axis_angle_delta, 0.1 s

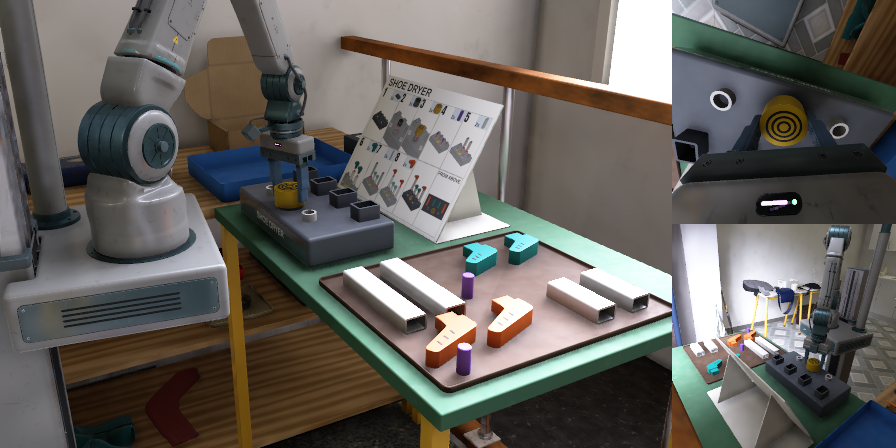R 368 277 94, 2 1 -100, -51 86 -1, 61. Base. Camera 37 -1063 560, 28 89 -36, 95 -31 -2

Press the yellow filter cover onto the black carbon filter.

position: 0.0 0.0 -0.4; rotation: -0.69 0.72 -0.04 0.6; gripper: 4.8
